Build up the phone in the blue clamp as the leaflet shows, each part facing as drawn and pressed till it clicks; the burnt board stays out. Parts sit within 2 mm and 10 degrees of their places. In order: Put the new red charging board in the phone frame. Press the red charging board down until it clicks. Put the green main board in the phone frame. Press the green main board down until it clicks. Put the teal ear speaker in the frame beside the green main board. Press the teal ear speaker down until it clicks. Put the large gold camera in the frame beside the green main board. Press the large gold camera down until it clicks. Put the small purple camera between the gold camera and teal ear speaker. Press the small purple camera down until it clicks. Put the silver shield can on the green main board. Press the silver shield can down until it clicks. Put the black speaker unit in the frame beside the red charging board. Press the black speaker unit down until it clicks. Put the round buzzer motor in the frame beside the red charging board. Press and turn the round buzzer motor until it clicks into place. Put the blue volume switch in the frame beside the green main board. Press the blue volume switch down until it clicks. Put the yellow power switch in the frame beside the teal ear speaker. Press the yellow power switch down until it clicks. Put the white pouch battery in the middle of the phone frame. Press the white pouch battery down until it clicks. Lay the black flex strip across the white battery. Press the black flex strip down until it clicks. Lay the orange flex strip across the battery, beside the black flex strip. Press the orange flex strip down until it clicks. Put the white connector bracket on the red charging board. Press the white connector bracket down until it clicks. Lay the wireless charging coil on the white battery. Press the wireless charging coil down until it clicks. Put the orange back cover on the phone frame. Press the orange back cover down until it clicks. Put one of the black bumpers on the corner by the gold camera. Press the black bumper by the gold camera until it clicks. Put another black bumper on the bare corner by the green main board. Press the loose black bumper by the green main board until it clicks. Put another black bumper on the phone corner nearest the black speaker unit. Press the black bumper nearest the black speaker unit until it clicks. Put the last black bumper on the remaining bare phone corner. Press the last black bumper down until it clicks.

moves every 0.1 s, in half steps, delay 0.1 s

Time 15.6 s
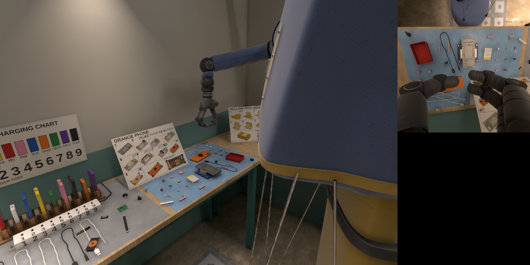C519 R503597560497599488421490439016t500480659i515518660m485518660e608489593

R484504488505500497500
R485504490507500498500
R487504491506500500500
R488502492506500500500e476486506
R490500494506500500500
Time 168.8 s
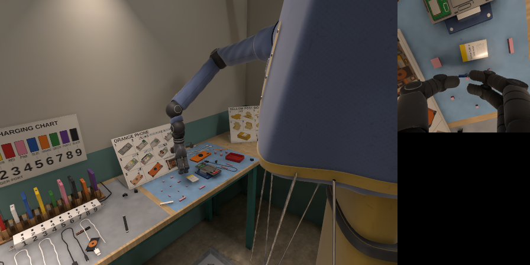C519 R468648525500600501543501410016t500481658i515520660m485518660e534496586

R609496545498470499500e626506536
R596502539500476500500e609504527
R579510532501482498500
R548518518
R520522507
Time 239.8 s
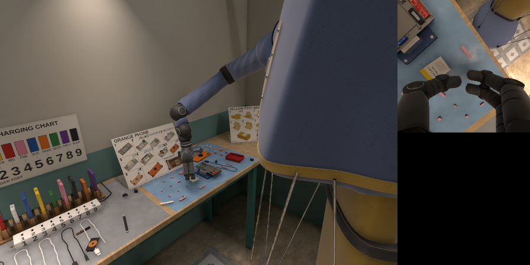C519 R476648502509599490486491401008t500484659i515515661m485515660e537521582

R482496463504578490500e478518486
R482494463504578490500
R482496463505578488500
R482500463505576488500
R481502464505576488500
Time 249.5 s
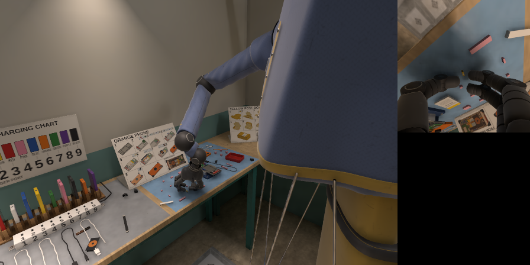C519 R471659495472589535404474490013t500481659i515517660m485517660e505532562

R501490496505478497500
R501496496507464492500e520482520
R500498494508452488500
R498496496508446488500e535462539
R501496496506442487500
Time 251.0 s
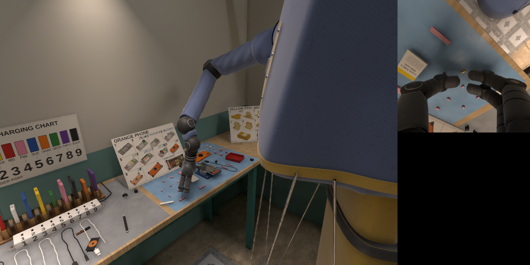C519 R470657493485599504493503400013t500481659i515517660m485517660e514509575

R497496497497458476500
R500496497497468482500
R500496497499482489500
R500496497500494494500
hold
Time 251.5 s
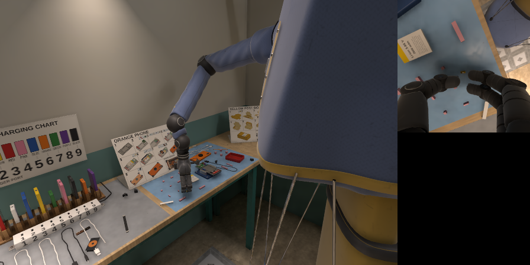C519 R470657492500600500522500402013t500481659i515517660m485517660e508506572

hold
R501498498
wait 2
R501500498
R502504501
R502508501
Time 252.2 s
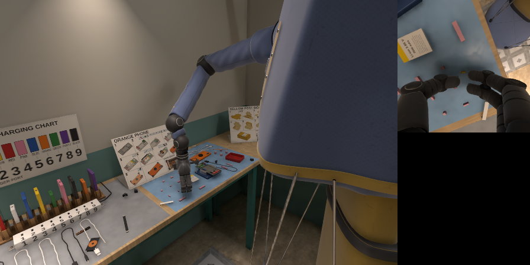C519 R470658493501600500522499402013t500481659i515517660m485517660e508506572

R502508501500502500500
R500508500
R501508498
R500508497
R501510498
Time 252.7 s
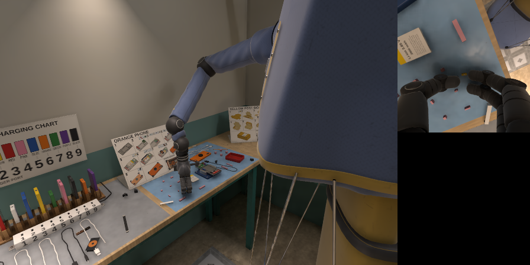C519 R470661493501600499521499402013t500481659i515517660m485517660e508508571

R501510498
R503508497e511518502
Re513516503
hold
hold
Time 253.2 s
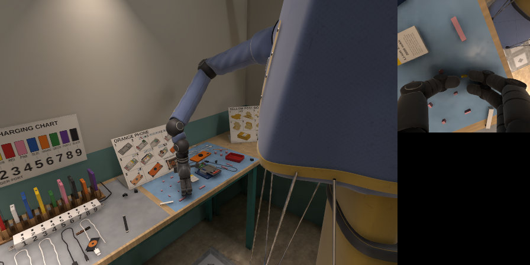C519 R470663493501600499521499402013t500481659i515517660m485517660e509511571

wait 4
Rt500506500i500495500m500495500
hold
Ri500495500m500495500
Rt500504500i500495500m500495500
Rt500499500i500499500m500495500
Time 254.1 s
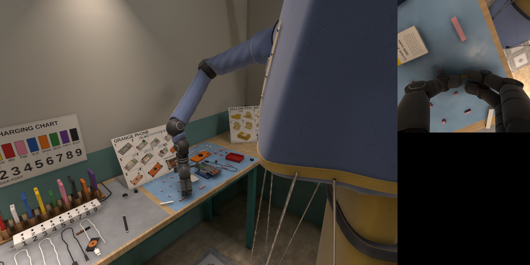C519 R470663493501600499521499402004t500486659i515513661m485512660e509511571

Rt500500499i500498499m500500499
Rt500501498i500498498m500501499
Rt500503498i500497498m500500499
Rt500503499i500497499
hold
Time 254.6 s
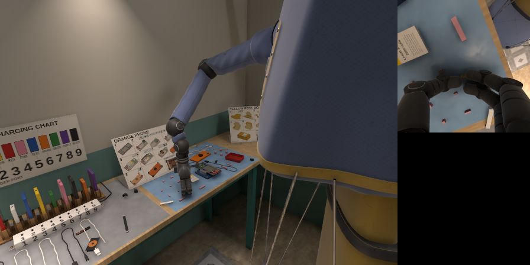C519 R470663493501600499521499402003t500486658i515513661m485510659e509511571

Rt500502499
hold
hold
R501482498
R503462500
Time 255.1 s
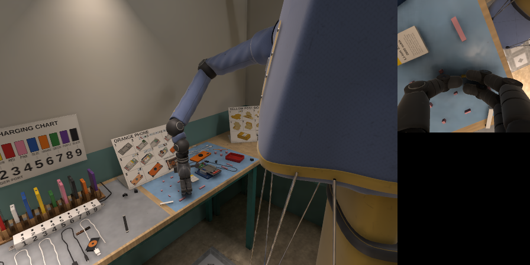C519 R470663493501600499521499402002t500486659i515513661m485509659e509511572

R512442513502496501500
R522436533502492501500
R542448561500488500500e571452546
R557468584500484500500e596458555
R566484595500480500500e616470556
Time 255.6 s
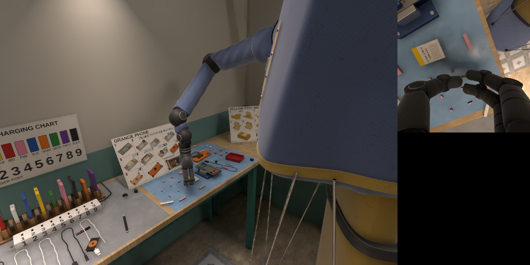C519 R476650503500600500527500404002t500486659i515513661m485509659e524500581

R566490598500478500500e622476551
R566492598500478500500e623476544
R566494598500478500500e626478539
R566492595500478500500e628480533
R566494595502480501500e629492523
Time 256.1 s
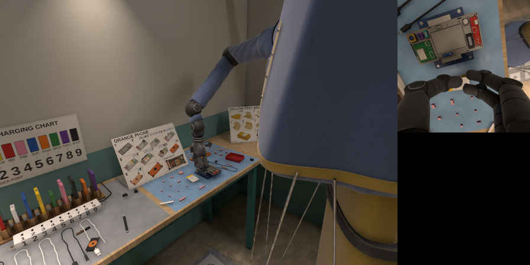C519 R493648529499600499546499411002t500486659i515513661m485509659e556494592

R556500584502486501500e626508517
R547508571500490500500e607520509
R530516542e560522502
R514520518e518512500
R503516503
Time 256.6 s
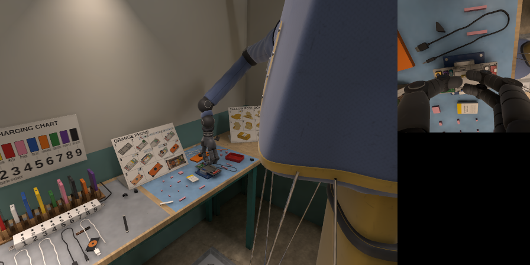C519 R504651546499600498555499416002t500486659i515513661m485509659e576497595

R500504500
R500496497502500501500
R503496497
hold
Ri500496497
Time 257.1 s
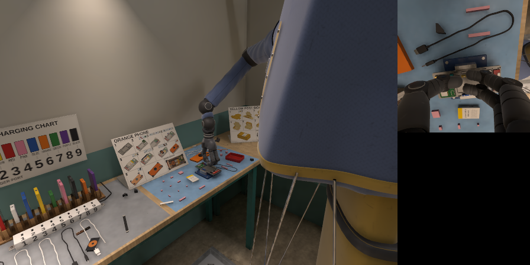C519 R504652547499600499555500416002t500486659i515513661m485509659e577497594

hold
hold
hold
hold
hold
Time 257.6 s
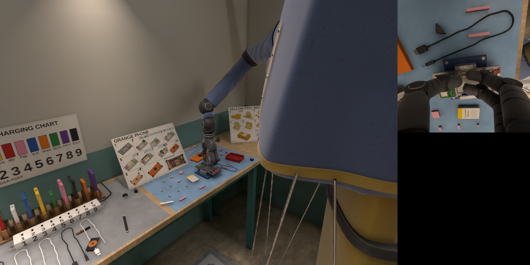C519 R504652547499600499555500416003t500486659i515513660m485509659e576497594

R501502498
R501506498
R501508498
R501506498500498500500
R503504497
hold
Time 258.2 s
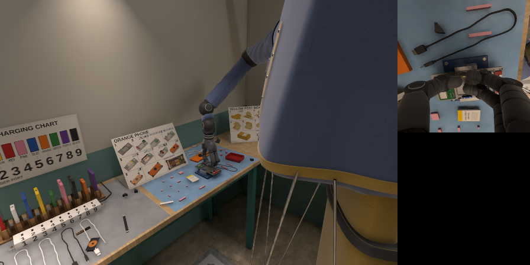C519 R504654547499600499555500417003t500486659i515513660m485509659e575498594

hold
hold
hold
hold
R501496498
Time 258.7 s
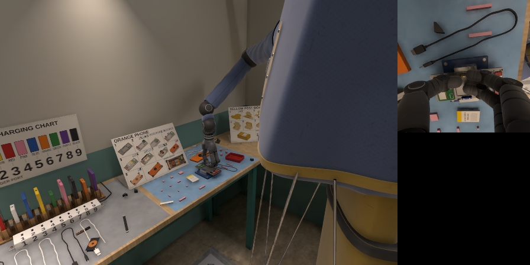C519 R505654547499600499555500417003t500486659i515513660m485509659e575498594

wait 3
R501498498
hold
R501500498
hold
hold
R500498497
hold
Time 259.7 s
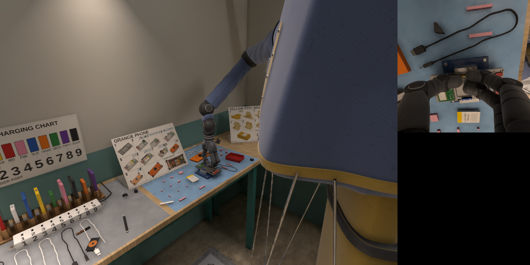C519 R505655547499600499555500417003t500486659i515513660m485509659e575498594

hold
hold
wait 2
Rt500501500i500498499
Rt500501500i500499500
Rt500498500i500502500m500502500
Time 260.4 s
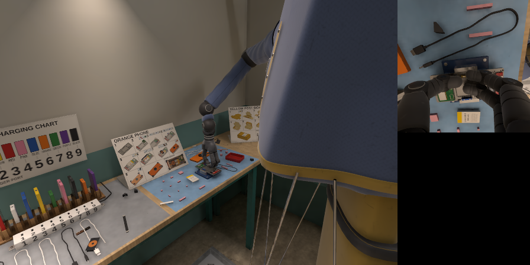C519 R505655547499600499555500417003t500486659i515513660m485509659e575498594

Rt500497500i500503500m500503500
Ri500503500m500503500
Ri500501500m500504501
hold
Rm500503501
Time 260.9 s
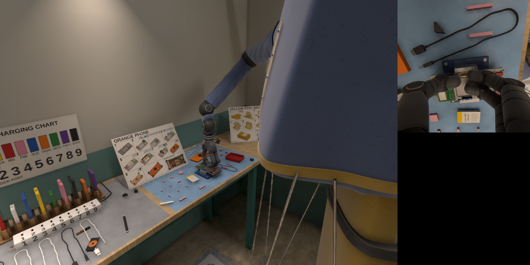C519 R504655547499600499555500417009t500483659i515516661m485513660e575498594

R501494498
R503490497
R508486494
R519488487501500498500
R523494486
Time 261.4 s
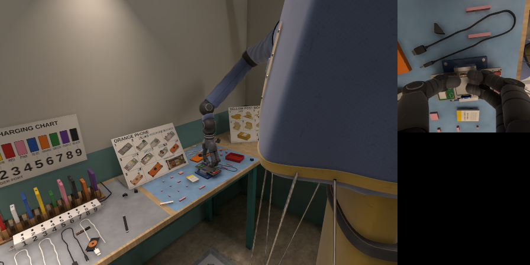C519 R506653546499600499555500417010t500483659i515516661m485515660e577498594

R519500487503500497500
R509506492
R502510494
R501514498
R501516498
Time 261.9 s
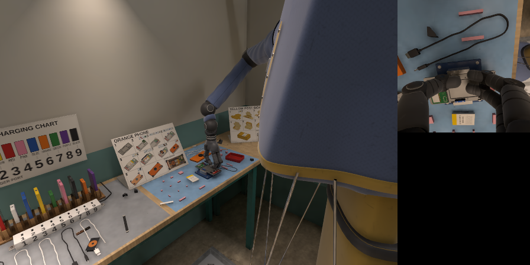C519 R508655545500600500555500417009t500484657i515516661m485515660e576499594

R503516497
hold
R504506495t500497505
R504498495
R504490495t500497506
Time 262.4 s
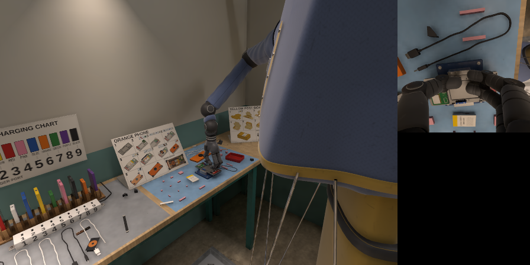C519 R508655545500600501555500417008t500485657i515516661m485515660e576499594

R504480495t500496505
R501480496
R501486496t500499500
Rt500501498
Rt500502498
